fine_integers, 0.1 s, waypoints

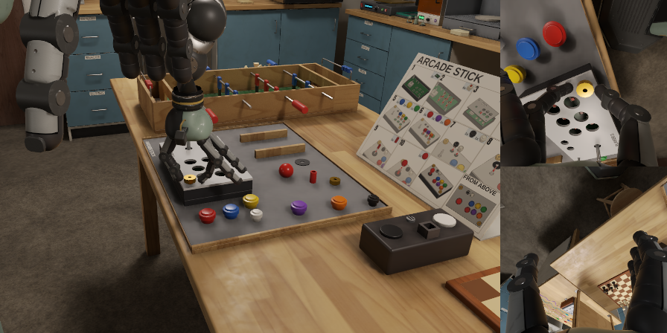R 493 -265 417, 0 0 -100, 0 100 0, 126, tips 0 -75 145, 23 74 147, 0 74 147, -23 74 147. L 349 250 77, 0 0 -100, -99 -11 0, 29, tips 0 25 145, 23 -100 131, 0 -22 147, -23 -103 129. Base. Camera 655 -545 507, -20 88 -44, 97 23 2
49284,-26542,41711,0,-31400,5,12610,0,-7531,14509,2303,7364,14674,0,7364,14674,-2303,7364,14674,34927,24991,7709,-23402,20938,49,2935,0,2469,14507,2303,-10024,13132,0,-2236,14661,-2303,-10265,12919,0,0,0

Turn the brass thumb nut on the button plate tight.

49258,-26489,41738,8,-31415,0,12610,0,-7528,14510,2303,7360,14675,0,7360,14675,-2303,7361,14675,34905,24870,7692,-23834,20435,19,3025,0,2526,14478,2303,-10277,12887,0,-2182,14609,-2303,-10208,12946,4,-16,-3
